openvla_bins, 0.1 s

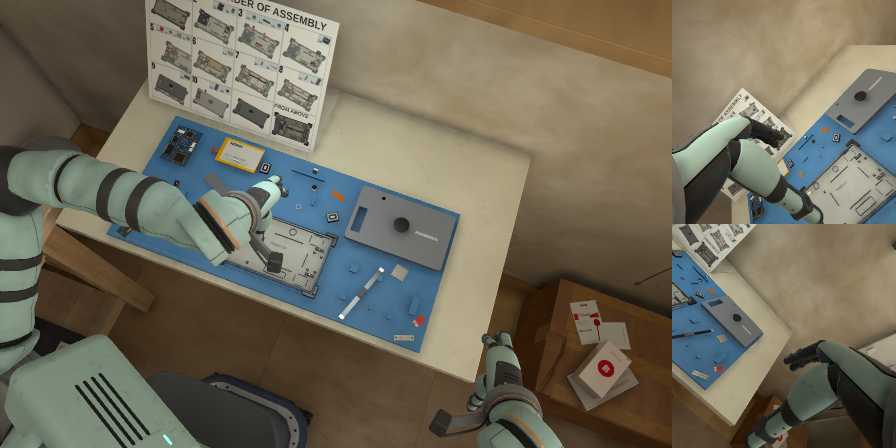R 209 212 699, -3 37 93, 36 -86 35, 81, tips 13 -10 103, 18 89 104, 3 90 105. L -106 -10 780, -3 37 93, -36 86 -35, 81, tips 13 10 103, 18 -89 104, 3 -88 105. Base. Camera 996, 3 -36 -93

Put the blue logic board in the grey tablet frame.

128 128 128 128 128 128 255 128 128 128 128 128 128 128 128 128 128 128 128 128 128 128 208 128 128 128 126 128 128 129 144 114 128 128 128
